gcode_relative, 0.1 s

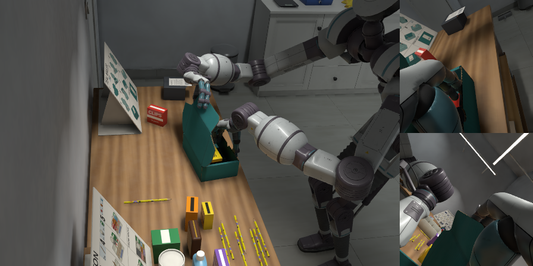R 792 -30 236, 23 72 -65, -16 69 71, 85, tips 27 5 154, 29 111 154, 5 111 155. L 670 6 60, 0 0 -100, -34 94 0, 100, tips 22 2 153, 29 -119 154, 6 -118 155. Base. Camera 1209 1432 1147, -23 -79 -56, -97 24 7

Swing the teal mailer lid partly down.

T1 G91 G1 X-2.3 Y-0.7 Z-4.5 A-0.6 B-2.1 C2.0 S83.9
T1 M100 (thumb) -1.4 0.0 -0.8
T1 M100 (index) 1.2 -0.2 -0.3
T2 G91 G1 X0.0 Y0.0 Z0.0 A0.0 B0.0 C0.0 S100.1
